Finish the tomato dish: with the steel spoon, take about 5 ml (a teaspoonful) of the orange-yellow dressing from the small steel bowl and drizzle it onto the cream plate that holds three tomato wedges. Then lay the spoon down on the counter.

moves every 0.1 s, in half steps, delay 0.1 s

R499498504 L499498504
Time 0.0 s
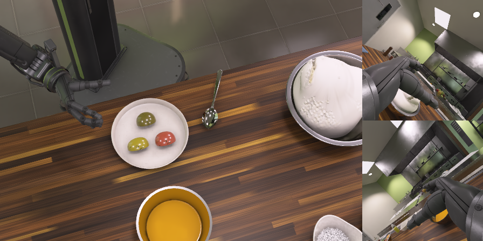C565 R460769394599498487487484402081t513490603i518589604m503590605r489590602l476588586e377718435 L579764487471494405406521527081t513510603i518411604m503411605r489410602l476412586e529795593

Rm500499500
Ri498500500m500484499r500491501l500498501
R499498502i496500500m500463488r500464495l502480506 L499500502
Ri496500500m501453468r502446473l505455497
Ri497500500m502465463r502457456l506449473
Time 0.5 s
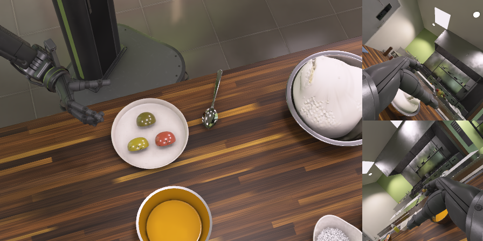C565 R460769394599498487487484402068t513490603i514589604m504552592r489553596l478565591e377718435 L579764487471494405406521527081t513510603i518411604m503411605r489410602l476412586e529795593

Rl503468461
Rl502490471
Rm500499494l501499488
Rr500500496l501500495
R499494504m500500497r500500498l500500498 L499494504
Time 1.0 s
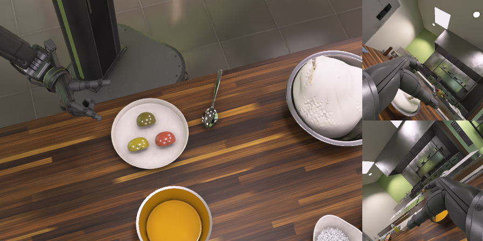C565 R460769394599498487487484402061t513489603i513589604m505536565r491533559l482532553e377718435 L579764486471494405406521527081t513510603i518411604m503411605r489410602l476412586e529795593

R499482504r500500498l500500498e500484500 L499482504e500484500
R499466504r500500499l500500499e500466500 L499466504e500466500
R499448502e500452500 L499448504e500452500
R499436502e497442507 L497436501e504446500
R499438502r500501499e498444506 L497438501e504446500
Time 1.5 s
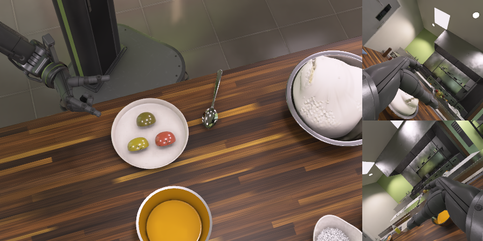C565 R460761394599498487487484402061t513489603i513589604m505536563r491533556l482532551e376711436 L579756487471494405406521527081t513510603i518411604m503411605r489410602l476412586e530787593

R497442503e499446504 L499442502e502448501
R499450504e501450498 L499450504e500450500
R499450504e501452498 L499450504e500450500
R499452502e501452498 L499450504e500450500
R499450502e500452500 L499450502e500450500
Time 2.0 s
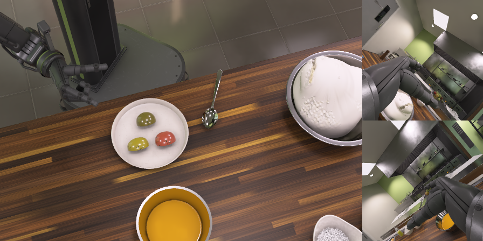C565 R460750394599498487487484402061t513489603i513589604m505536563r491534555l482532551e376701436 L579745487471494404406521527081t513510603i518411604m503411605r489410602l476412586e530778593

R499456504e502456494 L499456502e496452499
R499470504e504466491 L497470503e494462500
hold
hold
hold
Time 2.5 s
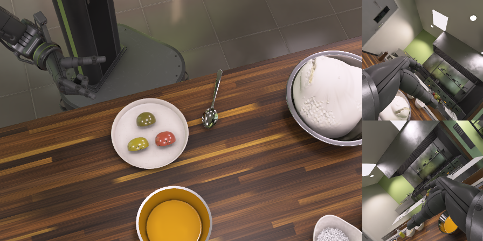C565 R460744394599498487487484402061t513489603i513589604m505536563r491534555l482532551e377693435 L579738487471494405406521527081t513510603i518411604m503411605r489410602l476412586e529769593

L501498503
hold
hold
R508506507495498507500t500505501i500495501
R517516513490496515500t500511501i500490501
R529528519482494525500t500512501i500487501
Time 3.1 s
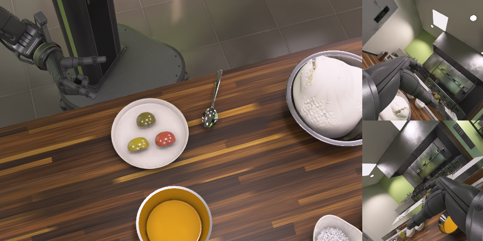C565 R461745394599500488488482402056t513492604i513585605m505536563r491534555l482532551e377693434 L579738487471494405406521527081t513510603i518411604m503411605r489410602l476412586e529769593

R536536524477492532500t500513500i500487500
R546544530474490540500t500512500i500487500
R553550535470490544500t500512500i500487500
R560558540466488549500t500512500i500489500
R567564542464486555500t500506500i500495500m500500499l500500499
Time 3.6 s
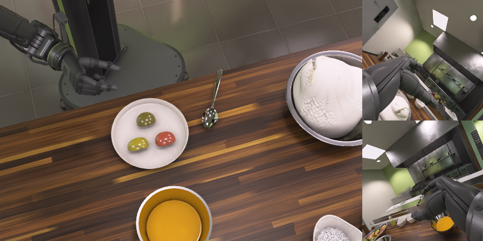C565 R469753399597522492500465406029t513510605i513566605m505536563r491534555l482532551e382696428 L579738486471494404406521527081t513510603i518411604m503411605r489410602l476412586e529769593

R572568546460484560500t501520496i502481495m500500498r500500498l500500498
R578572548459484564500t500499500i500498500m500501500r501500500l500501500
R581576552456484567500t500502500i500497500m500500501r500500501
R585580553455484569500t499494501i498508502r500500501l500500501
R586584556454484570500i499504501
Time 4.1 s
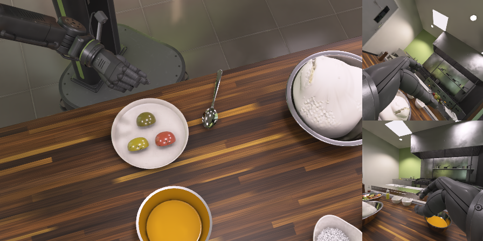C565 R487772410576564488534445424013t513520604i513556605m505537562r492534555l482533550e397708414 L579738486471494404406521527081t513510603i518411604m503411605r489410602l476412586e529769593

R588584556454482570500t500499500
R588584556454482570500
R588584556454482570500e651580469
R586584556454484570500e656586488
R582580554456484567500e645590507
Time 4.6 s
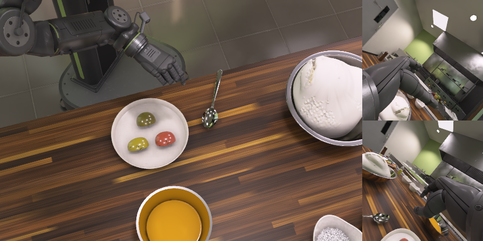C565 R505793421538587468571451449016t513519604i513559606m505536563r492534555l482533550e427726406 L579738486471494404406521527081t513510603i518411604m503411605r489410602l476412586e529769593

R575574552460484560500e603610534
R567564549465486553500e547638563
R560560544467488548500e510662593
R554562537467490548500e500666620
R550562532468490546500e512642628
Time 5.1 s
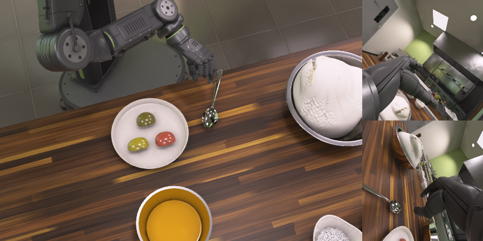C565 R521808431504584445592475469016t513519604i513559606m505536563r492534555l482533550e440757420 L579738487471494404406521527081t513510603i518411604m503411605r489410602l476412586e529769593

R547558528471490543500e526608619
R541548526476490536500e534572598
R533538521479492526500e536548574
R522536515485494518500e526532557
R511542506e512526547
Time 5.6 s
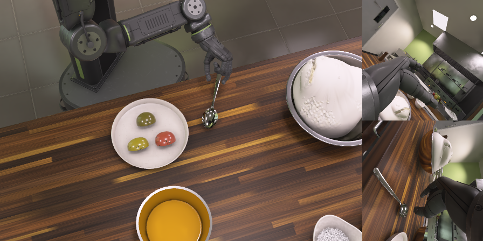C565 R530820436485570431598498478016t513519604i513559606m505536563r492534555l482533550e447774441 L580738487471494405406521527081t513510603i518411604m503411605r489410602l476412586e529769593

R502546501e500520540 L496498500
R498540499e496516533
R498528499e496510522
hold
hold
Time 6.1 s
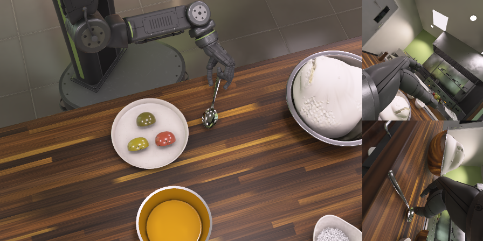C565 R531828437484568429598500479016t513519604i513559606m505536563r492534555l482533550e447777447 L579738487471494405406521527081t513510603i518411604m503411605r489410602l476412586e529769593

hold
hold
hold
R497498501
R496498500
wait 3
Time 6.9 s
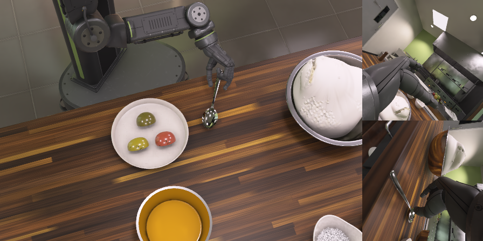C565 R531828437485568429598500479016t513519604i513559606m505536563r492534555l482533550e446777448 L579738487471494405406521527081t513510603i518411604m503411605r489410602l476412586e529769593

hold
R499502504
R499504508500502500500
R498508510e501510520
R498508510e500510523
R498508510500502500500e500510523
R498508510e503508520
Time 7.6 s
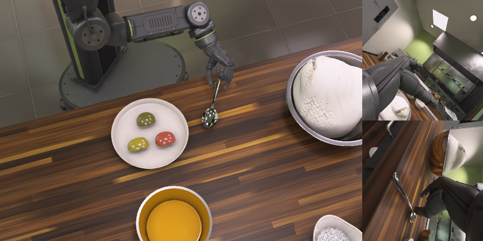C565 R531830438484569429598500478016t513519604i513559606m505536563r492534555l482533550e446778450 L579738487471494405406521527081t513510603i518411604m503411605r489410602l476412586e529769593

R499510508e502508518
R498512506e503506516
R499512504e501504513
R499512504e501504513
R499512504e501504513
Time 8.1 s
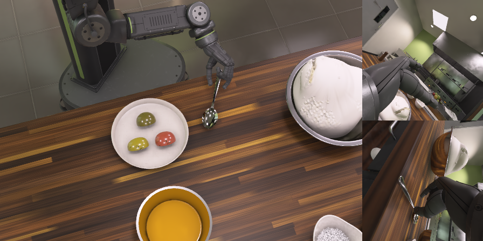C565 R531832439483568429597500477016t513519604i513559606m505536563r492534555l482533550e446780455 L579738487471494405406521527081t513510603i518411604m503411605r489410602l476412586e529769593

R497512503e501504513
R497512503e502504511
R497514503e502504511
R499514502
R499512502
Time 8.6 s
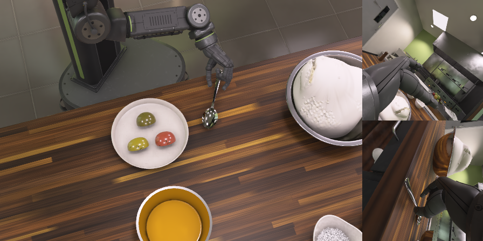C565 R531835440483568429597500477016t513519604i513559606m505536563r492534555l482533550e446781457 L579738487471494405406521527081t513510603i518411604m503411605r489410602l476412586e529769593

R497512501
R497512501
R498512499
R498512499
R498512499
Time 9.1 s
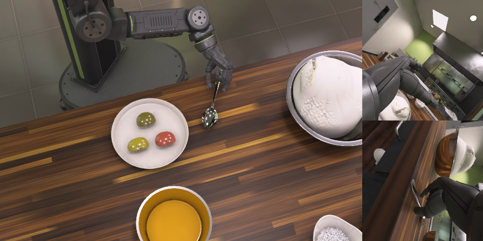C565 R531838440483568429597500477016t513519604i513559606m505536563r492534555l482533550e447781458 L579738487471494405406521527081t513510603i518411604m503411605r489410602l476412586e529769593

R498498499
R498498499
hold
hold
Ri500501500
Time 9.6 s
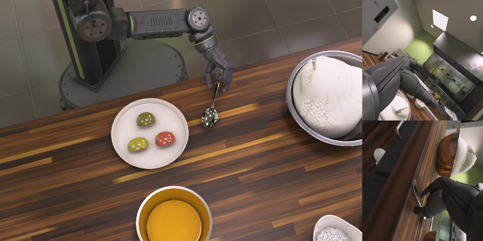C565 R531839440483568429597500477016t512519604i513559605m505536563r492534555l482533550e447781458 L579738487471494405406521527081t513510603i518411604m503411605r489410602l476412586e529769593

hold
Ri500499500
R497498501t500504500i500495500
R497496501498500499500
R497494501t500504500i500494500
Rt500503500i500494500
Rt500503500i501494500
